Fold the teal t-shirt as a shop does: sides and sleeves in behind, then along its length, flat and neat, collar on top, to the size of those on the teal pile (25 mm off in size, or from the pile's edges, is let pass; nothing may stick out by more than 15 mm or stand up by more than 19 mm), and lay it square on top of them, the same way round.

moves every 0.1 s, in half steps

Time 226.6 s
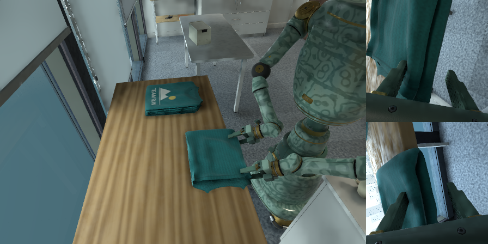C543 R557712437419556517558581508062e593635483 L564711383419556517558581507062e657636343

R494498499500500504491 L494498499501500503491
R491496500 L493496501501500503500
R493496501499500502491 L494498499499500502492
R493494501 L494496499
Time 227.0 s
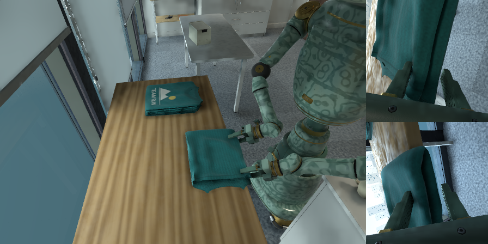C543 R556710436417553517555583507046e593635483 L562709383417554517555583507047e658636344

R496496500501500498495e490492497 L496496500501500498495
R496494500 L496494500
R497496501499500497495 L496496500499500497494
R497496501 L498496499
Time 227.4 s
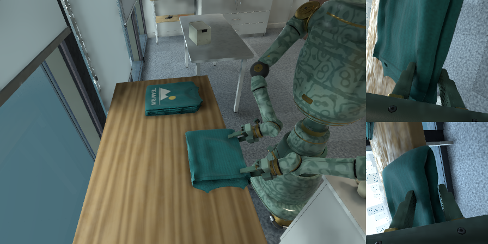C543 R555709436418554517556583507037e591634483 L561708383418554517556583507037e657635343

R499496502501500498495 L500496500501500498496
R499494502 L498494499
R500494500501500498496 L500496500501500498495
R498494499 L500494500
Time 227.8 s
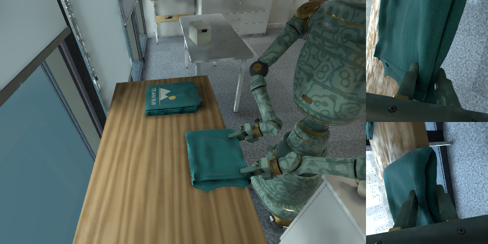C543 R555708436418555517556582508029e590634483 L561707383418555517557582508029e656634342

R499494502499500497495 L500494500499500497496
R499492502 L498492499
R500494500501500498495 L499494502501500498495
R498494499501500498500 L499494502501500498500
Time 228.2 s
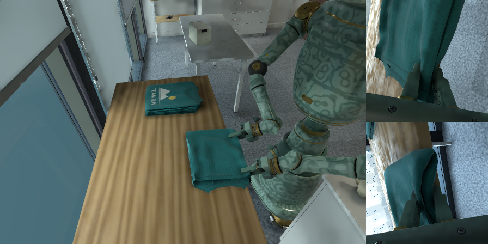C543 R555706436419556517557582508020e589633484 L561706383419556517558581508021e655633341

R500492500499500497495 L498492499499500497495
R500492500499502497500 L498492499499500497500
R500494500501502498494 L498494499501500498495
R497494501501500498500 L498492499501500498500
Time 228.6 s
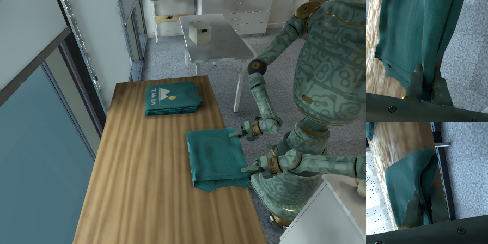C543 R555705436420557517559581507013e588632484 L561705383420557518559580508013e654631340

R497494501 L496490500
R497496501501500498500
R500498500
hold
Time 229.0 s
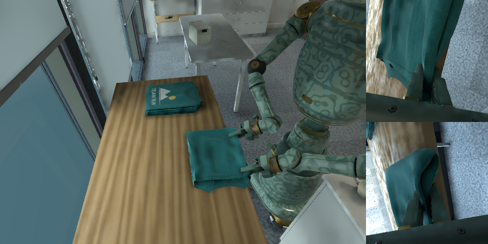C543 R554704436420558518560580508013e587632485 L560704383420558517559580508013e653630339

R502500501500500500493 L500500500500500500494
R500500500500500500493 L500500500500500500494
L500500500500500500495
L503500499500500500495
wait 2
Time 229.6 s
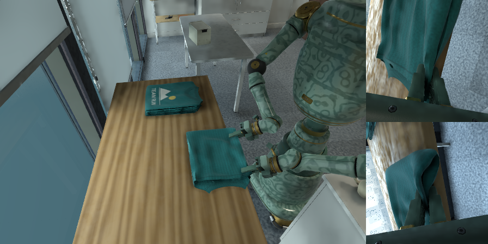C543 R554704436420558518559580508008e587632485 L560704383420557518559580508009e654630339

L500500500
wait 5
R502494501 L500494500501500498500
R501488503499500497500 L500488500500500496500
R499480502500500496500 L500480500500500496500
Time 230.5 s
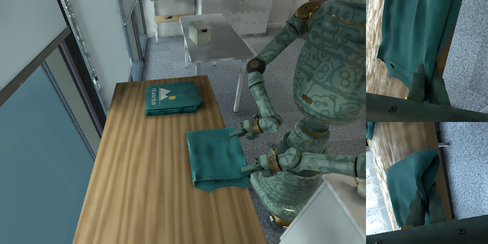C543 R554703436421559517560579508008e587631486 L560702383421559518561579508009e653629339

R497472501501500494500 L498472499501500494500
R497466498502500492500 L496466500501500494500
R496464500500500491500e478476511 L496464500500500491500
R496464500501500489500 L496464500501500489500
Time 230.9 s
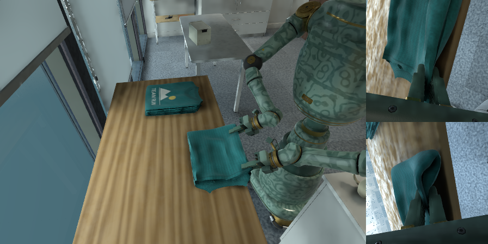C543 R553696436424563517565575508008e583628488 L560695382425563518565575508009e649622335

R495464502501500489500 L494462499502500488500
R493464501502500488500 L494464499502500488500
R493464501503500486500 L493464501501500487500
R491464500503500486500 L491464500502500485500
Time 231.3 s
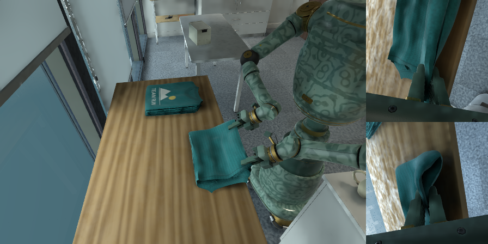C543 R552688436431570519572569510008e579623491 L558688382431569519572569509009e643611332

R489466499502500485500 L488464500503500483500e456432501
R487466499503500483500 L487464499503500483500
R489466499503500483500 L488464498503500483500
R489464499502502485500 L489466499503500483500
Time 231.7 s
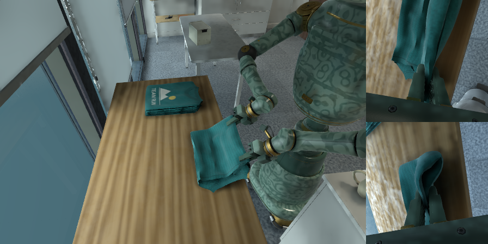C543 R550682436439577519579561511008e575618493 L556681382438576520579561510009e635597333

R488464500503502486500 L489466499502500485500
R488468500502500488500 L489466499501500487500e468442516
R489472499501500489500 L489470499501500487500e480456512
R491478500502500492500 L492478498
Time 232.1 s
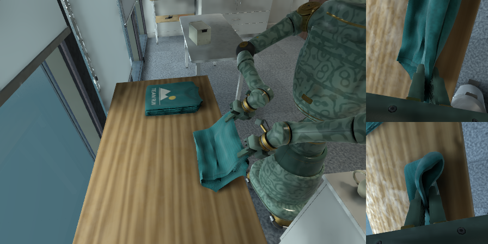C543 R547675435446582521584553511008e573613494 L553675382446582521584553511009e629586335

R496484500501500494500 L496484500501500494500
hold
R500496500
hold
hold
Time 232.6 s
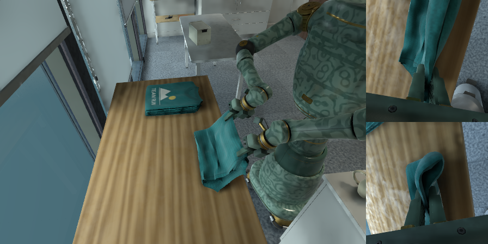C543 R546673435448583521586550511008e572612494 L553673382448583521586551511009e628583336

hold
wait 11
R499496502501500498500 L500494500501498498500e505504496
R497490501502500497500 L497490501500498496500e500500500
R494484499501500494500 L494486499501500494500e495490504
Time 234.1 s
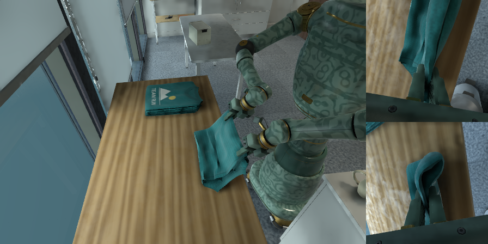C543 R546673435449583521586549511008e572612494 L552672382449584521586549512009e628583336

R491480500499500493500 L491480500501500494500e491480509
R488474500500500491500 L489472499501500489500e495486504
R487468499501500489500 L488468498501500487500e495490504
R487464499502500488500 L487464499502500488500
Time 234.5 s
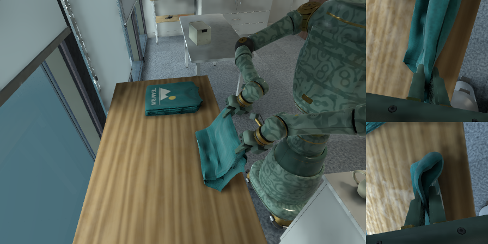C543 R544667435455587521589544511008e570608494 L550667381455587522589543512009e627580337

R487464499502500488500 L487464499502500488500
R487462499502500488500 L487464499502500488500
R487464499502500488500 L487462499501500489500
R488462498502500488500 L488462498501500489500
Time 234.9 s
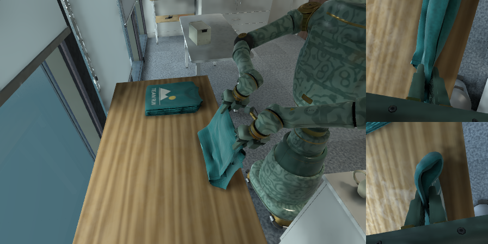C543 R541661435462590523592536512008e569603493 L547660381462589523592536512009e626578339

R489464499501500489500 L489462499501500487500
R489462499501500489500 L489462499502500488500
R488464500503500490500 L488462500501500489500
R489462499503500490500 L489462499501500489500
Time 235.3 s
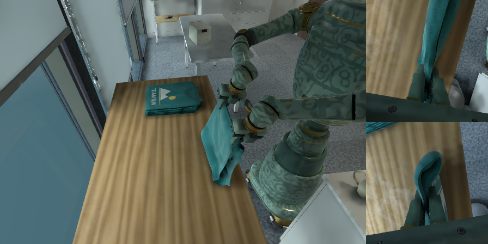C543 R538652434470592524595528512008e568598492 L544651381470592524595528512009e624576341

R492462498502500492500 L492462498500500491500
R493460501501500494500 L494462499501500494500
R495462502501500494500 L496462500501500494500
R495462502501500494500 L496462500501500494500e493478512
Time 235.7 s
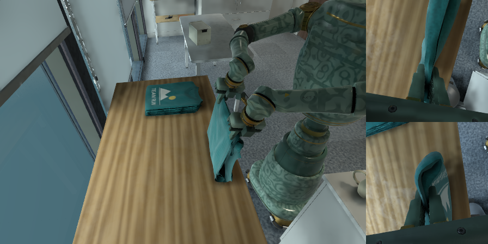C543 R536644434475594525597522513008e567593490 L542644380475594525597522512009e622573343

R496462500501500494500 L496460500500500496500
R497460501 L497460501500500496500
R499460502502500497500 L498462499500500496500
R498462499 L498460499500500496500
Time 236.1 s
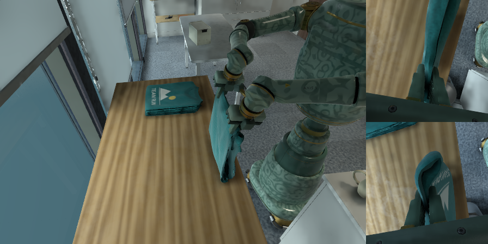C543 R535637434478594525597519513008e567587490 L542637380478594525597519512009e621569345

R498464499499500497500 L498462499
R500468500499500497500 L500468500499500497500
R499472502 L499474502
R502480501 L499480502
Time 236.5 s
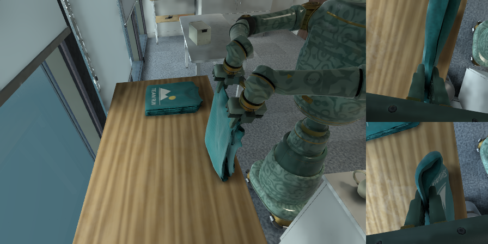C543 R535630434480595525598517513008e566582489 L541629380480595525598518512009e621566346

R502486501 L500486500
hold
hold
hold
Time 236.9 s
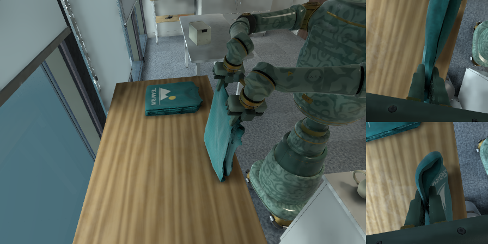C543 R535628434480595525598518513008e566581489 L541627380480595525598517512009e621565346

hold
hold
hold
hold
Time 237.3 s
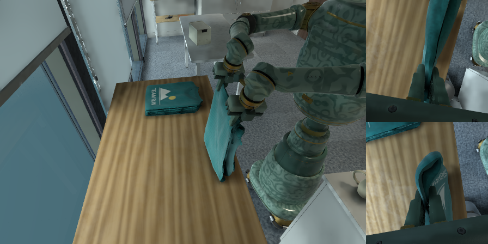C543 R535628434480595525598518513008e566581489 L541627380480595525598517512009e621565346

hold
hold
hold
hold
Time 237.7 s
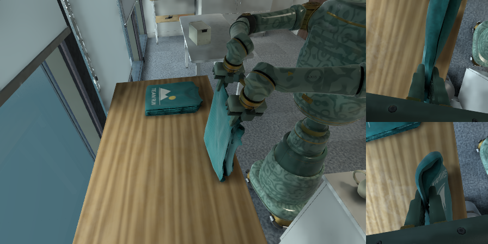C543 R535628434480595525598518513008e566581489 L541627380480595525598517512009e621565346

hold
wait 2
R502494501 L503494502e503506495
R502480501e503460499 L503480502e504524489
R502464501e507430499 L503464499e503532490
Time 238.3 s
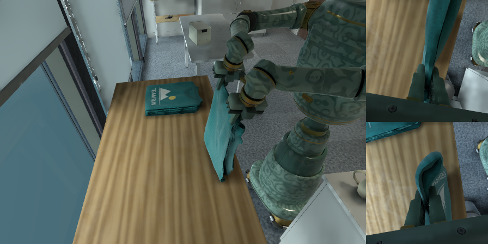C543 R535625434480595525598518513008e567578489 L541625380480595525598517512009e621567345

R502448501e510420499 L501450498e504522497
R503448502e509430496 L503450499e503512504
R501454503e509440496 L502456501e500508509
R500466500e507450495 L500466500e500506512
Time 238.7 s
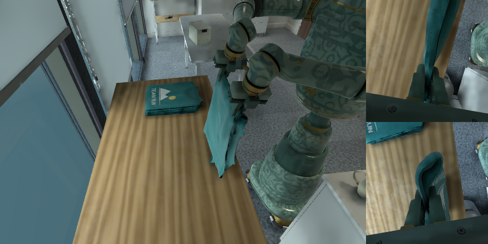C543 R535615434480595525598518513008e568563489 L541615380480595525598517512009e622570346

R500482500e505470496 L500484500e498514512
Re501492498
hold
hold
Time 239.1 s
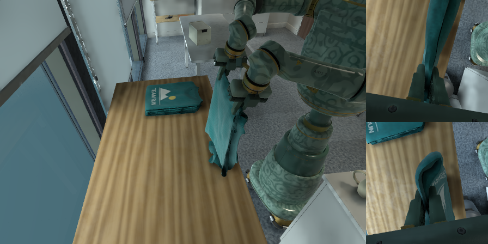C543 R535614434480595525598517513008e569559488 L541614380480595525598517512009e622573347

hold
hold
R502498501
hold
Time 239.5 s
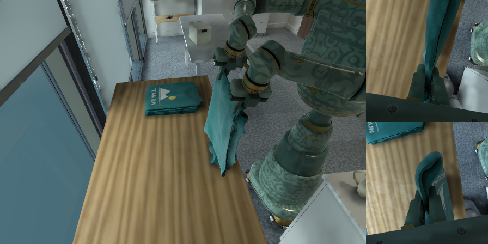C543 R535614434480595525598518513008e569559488 L541614380480595525598517512009e622572347

hold
hold
hold
hold
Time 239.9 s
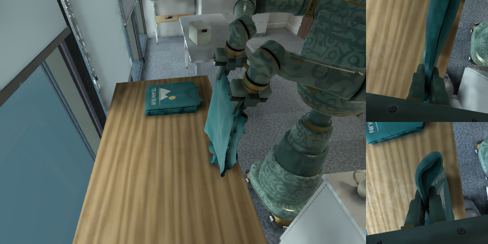C543 R535614434480595525598518513008e569559488 L541614380480595525598517512009e622572347

hold
hold
hold
hold
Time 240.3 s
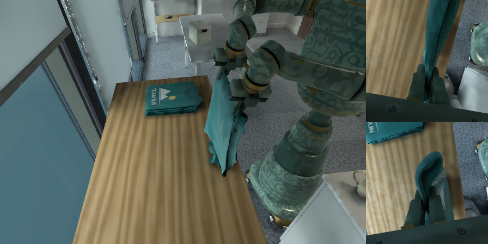C543 R535614434480595525598518513008e569559488 L541614380480595525598517512009e622572347

hold
hold
hold
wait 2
R502490501e502488497 L502490501e501500503
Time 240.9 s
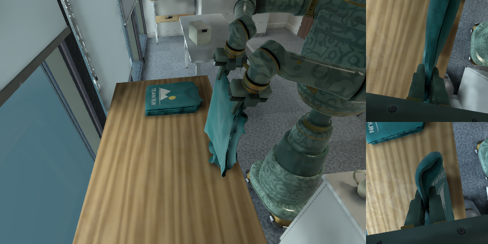C543 R535614434480595525598518513008e569559488 L541614380480595525598517512009e622572347

R502476501e504472497 L502476501e501492507
R502458501e506456497 L502460501e500480512
R503448502e506450497 L503448502e500468512
R503444502e506450497 L503444502e499462511
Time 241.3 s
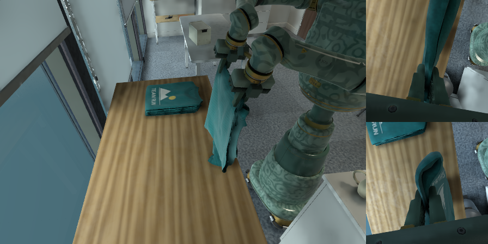C543 R535605434480595525598518513008e570551488 L541604380480595525598518512009e621568349

R502452501e506456497 L502452501e500464509
R500462500e505462496 L500462500e500470509
R500464500e505464496 L500464500e500470509
R502466501e504466497 L500466500e500472509
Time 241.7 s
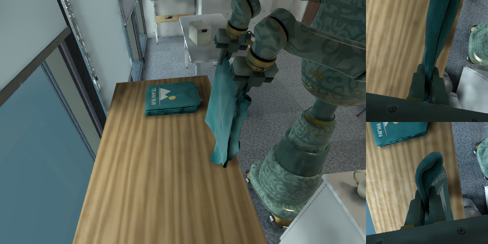C543 R535597434480595525598518513008e571543488 L541596380480595525598517512009e621561351

R502476501e502474497 L502476501e500478509
Le502492505
hold
hold
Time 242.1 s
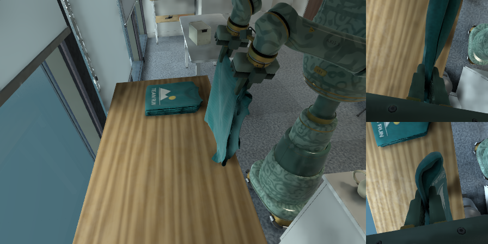C543 R535595434480595525598518513008e571539488 L541594380480595525598517512009e621559352

hold
hold
hold
hold
hold
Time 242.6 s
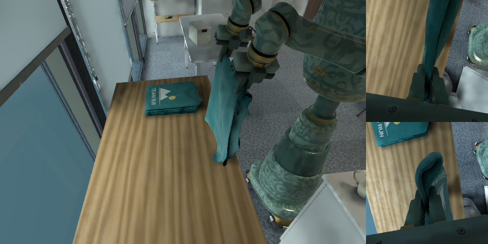C543 R535595434480595525598518513008e571539488 L541594380480595525598517512009e621559352

hold
hold
hold
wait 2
R501496498502500501500 L499496497
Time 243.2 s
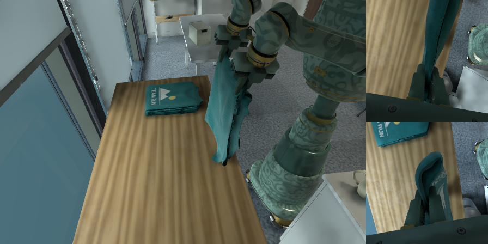C543 R535595434480595525598518513008e571539488 L541594380480595525598517512009e621559352

R499494497501502503500 L496494495499502502500
R497490494500504504500 L490490494499502506500
R493486492501504507500 L486486492500502509500
R490482490500504512500 L483482489499504511500
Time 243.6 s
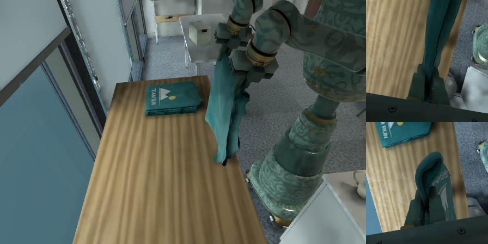C543 R534593432477594526597521511008e572538486 L539593379477594525597521511009e621558352

R488482489499504513500 L480482487500506512500
R488482489499506511500 L477482487500506512500
R488480489499506511500 L477482487499504511500
R489480487499506513500 L478480486498504512500
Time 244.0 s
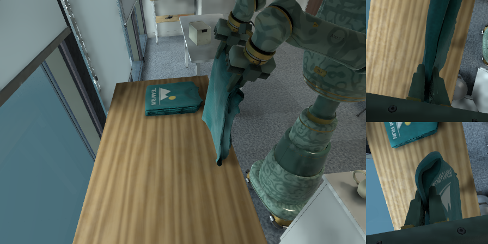C543 R531590430470592526595529507008e573537483 L534589376470592526595529507009e620557353

R489482487499504513500 L478480486499506513500
R489482487500504512500 L478480486499506513500
R489480487500506512500 L478480486498504512500
R488480489499506513500 L477480487498504512500
